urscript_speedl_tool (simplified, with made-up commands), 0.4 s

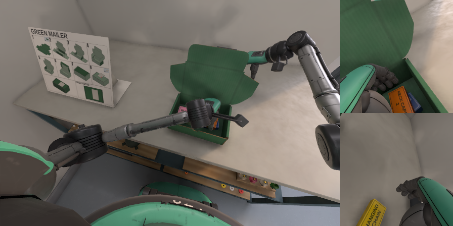R 325 408 495, 4 99 16, -79 -7 61, 96, tips 15 -10 124, 21 103 125, 4 104 125, -13 104 122, -28 102 104. L 167 447 279, 25 97 2, -38 12 -92, 74, tips 15 -2 124, 21 -91 125, 4 -90 125, -13 -91 122, -27 -92 108. Base. Head 12 48. Camera 1279, -2 82 57, 100 3 0

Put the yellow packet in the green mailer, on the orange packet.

right: speedl(in_tool([0.000, 0.000, 0.000, 0.00, 0.00, 0.00]), a=5)
right: rq_move(0)
right: set_thumb([0.000, 0.000, 0.000])
right: set_index([0.000, 0.000, 0.000])
right: set_middle([0.000, 0.000, 0.000])
right: set_ring([0.000, 0.000, 0.000])
right: set_little([0.000, 0.000, 0.000])
left: speedl(in_tool([0.004, -0.001, -0.015, 0.00, 0.00, 0.00]), a=5)
left: rq_move(60)
left: set_thumb([0.000, 0.000, 0.000])
left: set_index([0.000, 0.000, 0.000])
left: set_middle([0.000, 0.000, 0.000])
left: set_ring([0.000, 0.000, 0.000])
left: set_little([0.000, 0.000, 0.000])
set_base([0.000, 0.000, 0.000])
set_head([0.00, 0.00])
